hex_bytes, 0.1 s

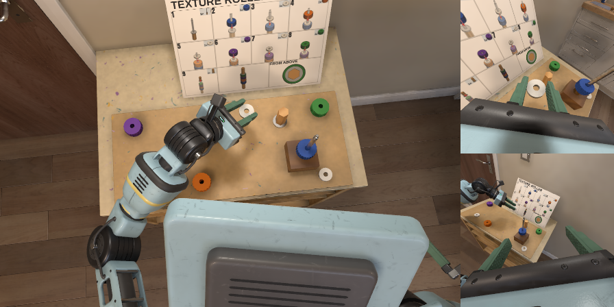R 371 624 49, -43 42 80, 69 -41 59, 110. L 37 853 322, 65 52 55, 64 1 -77, 36. Base. Camera 1030, 0 97 24, 100 0 0

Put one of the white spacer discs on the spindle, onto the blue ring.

8008008008008008000008FC8C07D47997F082EFF7800800800
